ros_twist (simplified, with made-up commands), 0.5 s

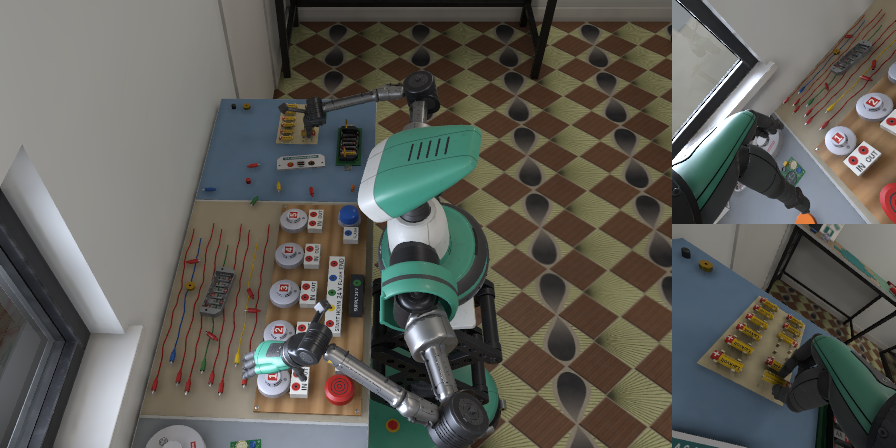R 383 -627 38, 13 -1 -99, 0 -100 1, 2, tips 15 35 124, 16 58 125, 7 44 67, -9 40 59, -21 41 54. L 359 375 245, 0 0 -100, -97 26 0, 96, tips 15 12 123, 21 -106 124, 4 -106 125, -13 -107 122, -28 -104 102. Base. Camera 145 1052 1563, 6 -64 -77, -100 -6 -4

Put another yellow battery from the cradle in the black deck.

right_twist: {linear: {x: -0.024, y: -0.003, z: 0.057}, angular: {x: -0.06, y: 0.02, z: 0.00}}
right_gripper: {position: 0.000}
right_thumb: {thumb_x: 0.000, thumb_y: 0.000, thumb_z: 0.000}
right_index: {index_x: 0.000, index_y: 0.000, index_z: 0.000}
right_middle: {middle_x: 0.000, middle_y: 0.000, middle_z: -0.006}
right_ring: {ring_x: -0.001, ring_y: 0.002, ring_z: -0.003}
right_little: {little_x: -0.001, little_y: 0.002, little_z: -0.005}
left_twist: {linear: {x: 0.000, y: 0.000, z: 0.000}, angular: {x: 0.00, y: 0.00, z: 0.00}}
left_gripper: {position: 0.096}
left_thumb: {thumb_x: 0.000, thumb_y: 0.000, thumb_z: 0.000}
left_index: {index_x: 0.000, index_y: 0.000, index_z: 0.000}
left_middle: {middle_x: 0.000, middle_y: 0.000, middle_z: 0.000}
left_ring: {ring_x: 0.000, ring_y: 0.000, ring_z: 0.000}
left_little: {little_x: 0.000, little_y: 0.000, little_z: 0.000}
cmd_vel: {linear: {x: 0.000, y: 0.000}, angular: {z: 0.000}}
